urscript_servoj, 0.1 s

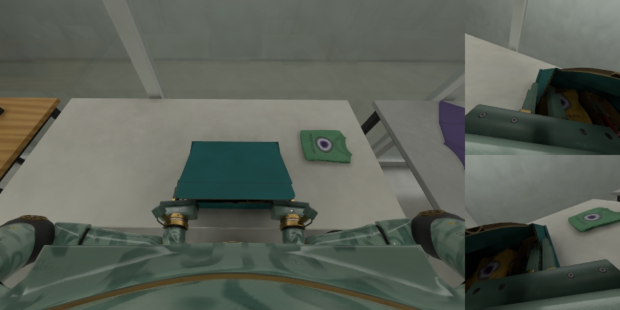R joints 31 38 -108 105 -21 -116 163, 343 -179 129, 99 -5 -14, -7 -99 -11, 3. L joints 29 38 -105 105 -26 -110 158, 345 165 127, 99 2 -15, 3 -99 10, 20. Torso joints 467. Base. Head 0 57. Camera 100 0 691, 54 0 -84, 0 -100 0
servoj([0.5459, 0.6627, -1.8920, 1.8395, -0.3710, -2.0258, 2.8524]) # right
rq_move(248) # right
servoj([0.5004, 0.6546, -1.8244, 1.8343, -0.4498, -1.9225, 2.7515]) # left
rq_move(209) # left
set_torso([0.467])
set_base([0.000, 0.000, 0.0000])
set_head([-0.0005, 1.0002])

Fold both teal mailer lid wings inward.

servoj([0.5412, 0.6625, -1.8860, 1.8402, -0.3656, -2.0285, 2.8559]) # right
rq_move(243) # right
servoj([0.4853, 0.6824, -1.8546, 1.8628, -0.4905, -1.9261, 2.7416]) # left
rq_move(202) # left
set_base([0.000, 0.000, -0.0003])
set_head([-0.0005, 0.9982])
